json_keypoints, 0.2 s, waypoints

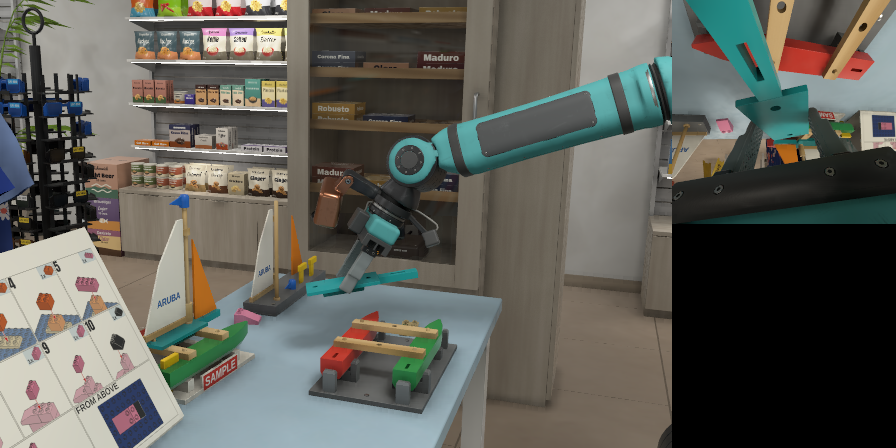R 644 -32 902, 49 13 -86, -27 96 -1, 55. Base. Camera 432 1148 1258, 19 -96 -21, -98 -19 1
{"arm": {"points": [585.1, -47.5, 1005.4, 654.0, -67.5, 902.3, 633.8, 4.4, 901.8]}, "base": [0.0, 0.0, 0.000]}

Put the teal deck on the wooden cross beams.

{"arm": {"points": [572.7, -57.5, 1001.7, 644.9, -51.6, 900.7, 611.3, 3.8, 900.7]}}
